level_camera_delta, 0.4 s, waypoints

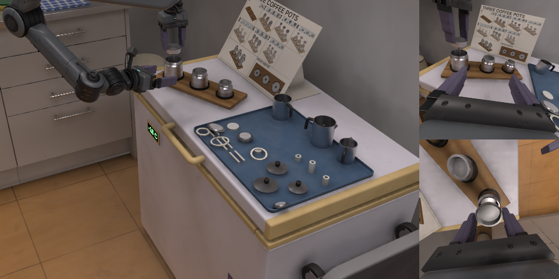R -108 805 1771, 0 100 0, -88 0 -48, 57. L -132 832 1584, 70 23 68, 70 0 -71, 94. Base. Camera 951, 2 57 82, 100 -3 0

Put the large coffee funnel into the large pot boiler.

R501507500500500500493 L500500500500500500500 B500500500
